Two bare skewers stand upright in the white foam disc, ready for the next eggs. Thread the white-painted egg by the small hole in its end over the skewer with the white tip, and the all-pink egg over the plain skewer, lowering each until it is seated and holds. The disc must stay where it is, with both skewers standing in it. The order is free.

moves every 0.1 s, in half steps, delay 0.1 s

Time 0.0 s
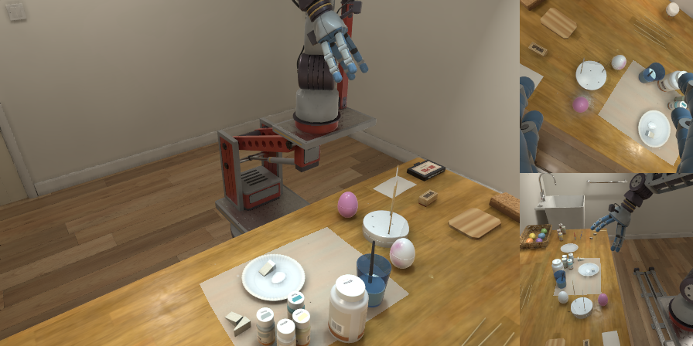C530 R546569482542580457459475412126t518426647i518574647m482574647r482426647e545492596

hold
B500498500
B500493500
B500487500
B500480500
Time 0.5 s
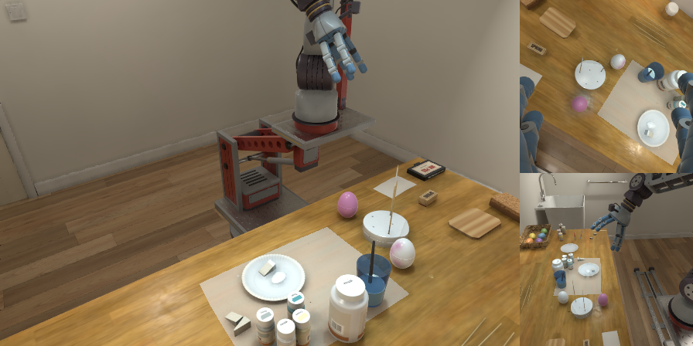C530 R544569480541580457459475413126t518426647i518574647m482574647r482426647e543492594

B500473499
B500466499
B500460500
B500455500
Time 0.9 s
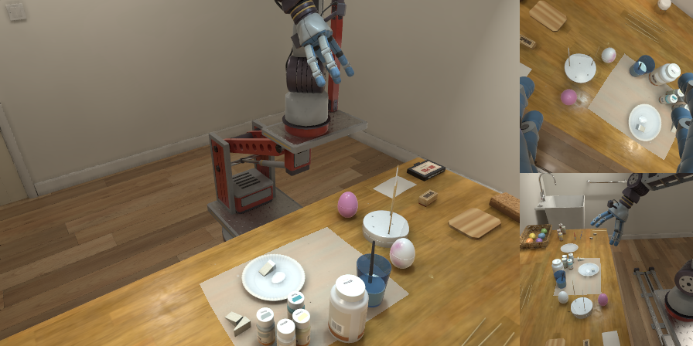C530 R532569473541580457458475413126t518426647i518574647m482574647r482426647e531492587

B500450499
B500445499
B500441499
B500437499
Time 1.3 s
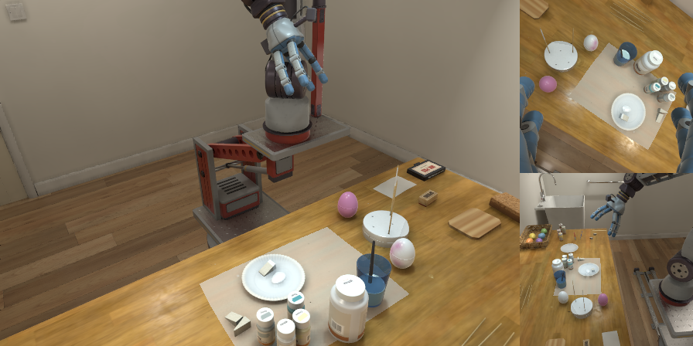C530 R512569460541580457458475413126t518426647i518574647m482574647r482426647e511492574

B500434499
B500431499
B500429499
B501427499
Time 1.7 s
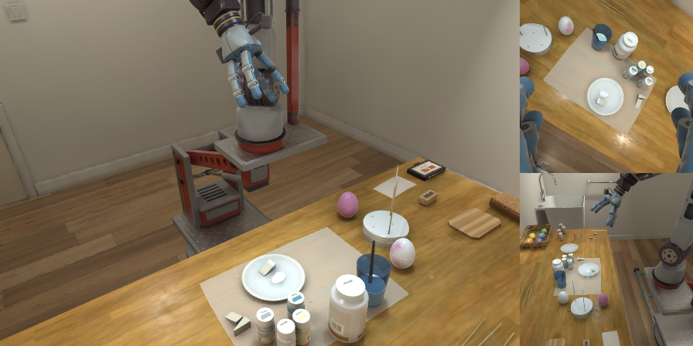C530 R487569444541580457458475413126t518426647i518574647m482574647r482426647e486492558

B501426499
B500426499
B500427499
B501429499
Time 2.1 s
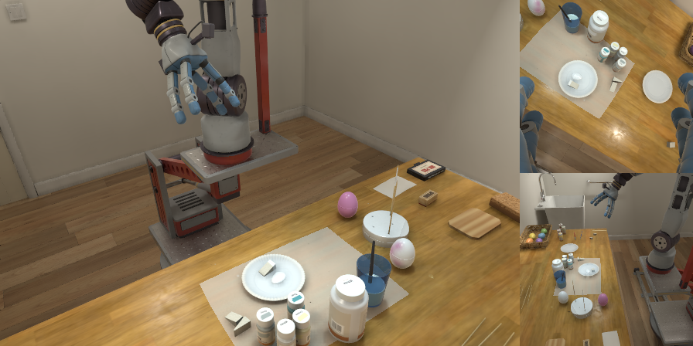C530 R459569427541580457458475413126t518426647i518574647m482574647r482426647e459492541

B501430499
B500432499
B500435499
B501439500
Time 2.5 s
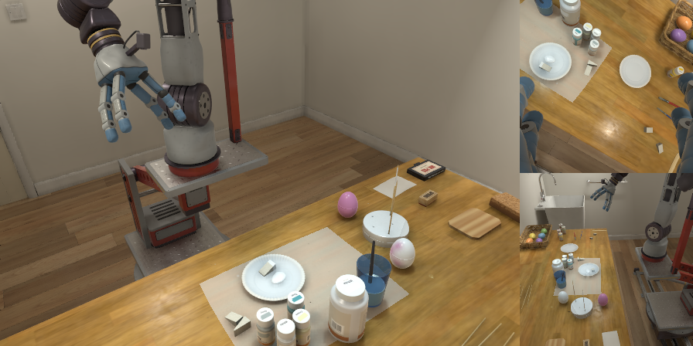C530 R434569411541580457457475413126t518426647i518574647m482574647r482426647e434492525

B501443500
B501448499
B501453499
B500458499
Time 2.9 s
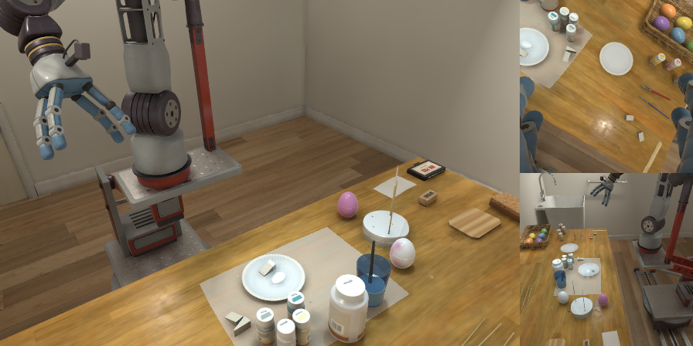C530 R414569398541580457457475413126t518426647i518574647m482574647r482426647e415492513

B500463500
B501470500
B501476500
B500483499
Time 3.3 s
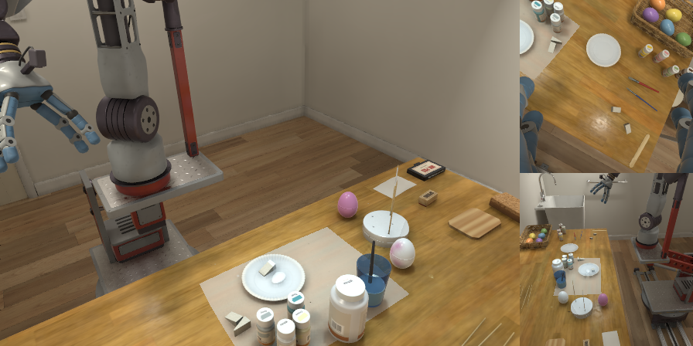C530 R403569391541580457457475413126t518426647i518574647m482574647r482426647e403492505

B500490499
hold
hold
R503504499
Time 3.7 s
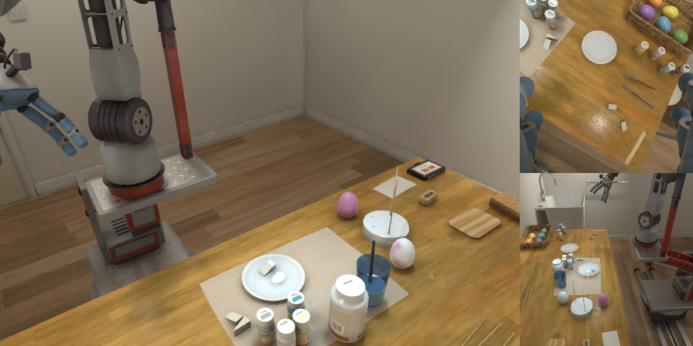C530 R400569390541580457457475413126t518426647i518574647m482574647r482426647e401492504

R519520494507496499500t500504500i500496500m500496500r500504500
R541542490513490500500t500507500i500493500m500493500r500507500
R566564482518488505500t500510500i500490500m500490500r500510500
R581578479520490510500t500510500i500490500m500490500r500510500
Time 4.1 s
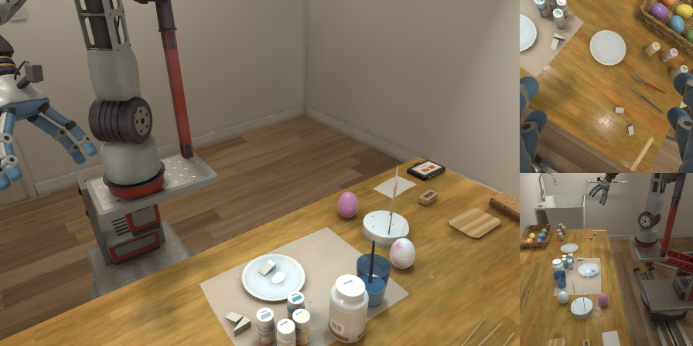C530 R409577388542584466462482409117t518433647i518566647m482566647r482434647e398491496

R590582475516494517500t500509500i500490500m500490500r500510500
R597580474511496522500t500507500i500490500m500490500r500510500
R603572470504498522500t500505500i500489500m500489500r500511500
R606566470498500521500t500505500i500489500m500489500r500511500
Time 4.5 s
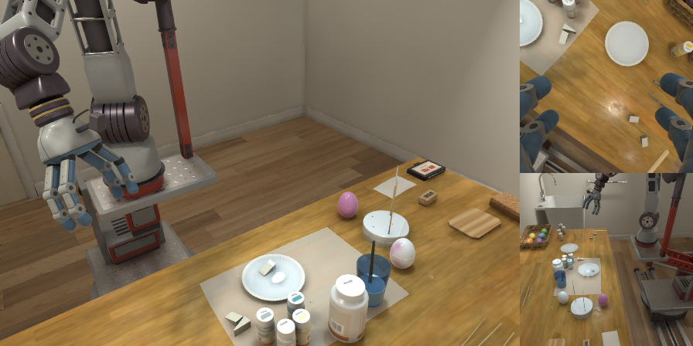C530 R429595382529592475468485407094t518444647i518554647m482554647r482446647e400492480

R612554471489500517500t500506500i500489500m500489500r500511500
R619544472483500511500t500507500i500496500m500496500r500504500
R620532477480500503500t500508500i500496500m500496500r500504500
R622528482480498499500t500502500i500499500m500499500r500501500
